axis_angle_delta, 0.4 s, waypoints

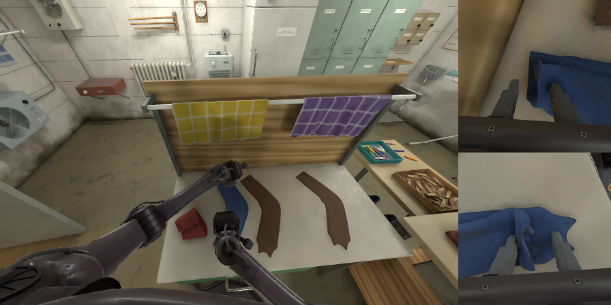R 318 53 819, 0 0 -100, -96 29 0, 44. L 616 119 835, 39 31 -87, -67 -55 -50, 40. Base. Head 9 45. Camera 136 13 1524, 70 11 -71, 15 -99 0

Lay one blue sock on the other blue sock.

right position: 0.0 0.0 0.0; rotation: 0.16 0.49 0.86 0.1; gripper: 5.9
left position: 0.0 0.0 0.0; rotation: 0.39 -0.92 0.10 0.1
